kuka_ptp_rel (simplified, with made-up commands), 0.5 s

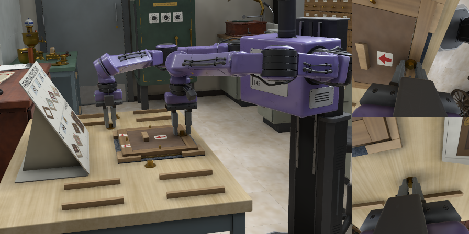R joints 89 45 91 73 -55 -110 -8, 605 -301 16, 0 0 -100, 95 -31 0, 14. L joints 101 18 82 92 68 102 113, 478 -4 39, 0 0 -100, -95 31 0, 30. Torso joints 629. Camera 1196 1277 463, -46 -85 -25, -87 49 -4

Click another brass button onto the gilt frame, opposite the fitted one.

R: PTP_REL {A1 3.12, A2 -6.03, A3 0.31, A4 -1.89, A5 3.73, A6 -4.33, A7 6.45}
R: GRIP(0.2)
L: PTP_REL {A1 2.18, A2 4.21, A3 0.52, A4 -3.19, A5 0.13, A6 3.82, A7 8.62}
SET_torso({t1 -0.9})
